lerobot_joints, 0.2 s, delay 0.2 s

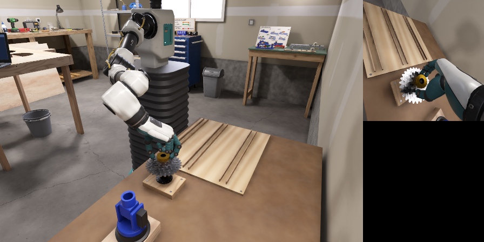R joints 37 55 51 77 -86 -69, 455 -596 907, 1 1 -100, 77 63 1, 45, tips 15 17 124, 24 77 125, 7 76 125, -10 40 66, -22 39 59. Torso joints 359. Base. Camera 801 -1041 1300, -47 76 -44, 85 52 0
{"j1.pos": 37.3, "j2.pos": 54.6, "j3.pos": 51.5, "j4.pos": 77.2, "j5.pos": -85.7, "j6.pos": -68.8, "grip.pos": 47, "thumb_x.pos": 14.7, "thumb_y.pos": 16.7, "thumb_z.pos": 124.4, "index_x.pos": 23.8, "index_y.pos": 77.2, "index_z.pos": 125.5, "middle_x.pos": 6.7, "middle_y.pos": 76.1, "middle_z.pos": 125.2, "ring_x.pos": -10.2, "ring_y.pos": 39.8, "ring_z.pos": 65.6, "little_x.pos": -21.6, "little_y.pos": 39.0, "little_z.pos": 58.7, "t1.pos": 359.1, "forward.pos": 0.0, "left.pos": 0.0, "turn_left.pos": 0.0}

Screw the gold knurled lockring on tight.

{"j1.pos": 43.1, "j2.pos": 52.6, "j3.pos": 45.4, "j4.pos": 73.5, "j5.pos": -90.0, "j6.pos": -75.8, "grip.pos": 47, "thumb_x.pos": 14.6, "thumb_y.pos": 17.4, "thumb_z.pos": 124.4, "index_x.pos": 24.0, "index_y.pos": 76.9, "index_z.pos": 125.4, "middle_x.pos": 6.2, "middle_y.pos": 76.8, "middle_z.pos": 125.2, "ring_x.pos": -10.2, "ring_y.pos": 40.0, "ring_z.pos": 64.8, "little_x.pos": -20.6, "little_y.pos": 39.0, "little_z.pos": 59.7, "t1.pos": 359.1, "forward.pos": 0.0, "left.pos": 0.0, "turn_left.pos": 0.0}
